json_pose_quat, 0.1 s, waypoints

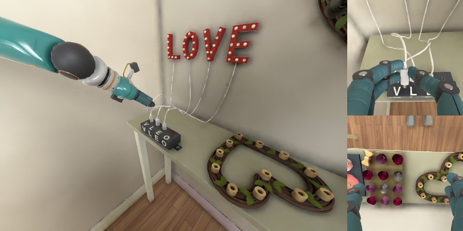R 396 -191 242, 0 0 -100, 0 100 0, 126, tips 0 -75 146, 12 74 147, -12 74 147. L 438 381 141, 77 -4 -64, -13 -99 -9, 6, tips 0 11 144, 12 -10 145, -12 -12 146. Base. Head 39 29. Camera 179 57 310, 68 55 -48, 63 -78 0
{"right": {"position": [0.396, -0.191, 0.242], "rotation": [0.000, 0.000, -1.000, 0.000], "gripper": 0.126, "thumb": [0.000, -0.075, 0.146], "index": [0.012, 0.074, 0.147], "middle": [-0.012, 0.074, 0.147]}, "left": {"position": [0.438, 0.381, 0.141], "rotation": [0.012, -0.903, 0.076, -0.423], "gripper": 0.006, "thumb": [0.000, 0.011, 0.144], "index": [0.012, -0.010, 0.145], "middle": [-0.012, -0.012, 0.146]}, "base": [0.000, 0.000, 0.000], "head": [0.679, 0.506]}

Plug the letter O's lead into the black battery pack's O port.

{"left": {"position": [0.435, 0.353, 0.141], "rotation": [0.015, -0.870, 0.068, -0.488], "gripper": 0.000, "thumb": [0.000, -0.012, 0.132], "index": [0.012, 0.007, 0.137], "middle": [-0.012, 0.006, 0.137]}, "head": [0.666, 0.506]}
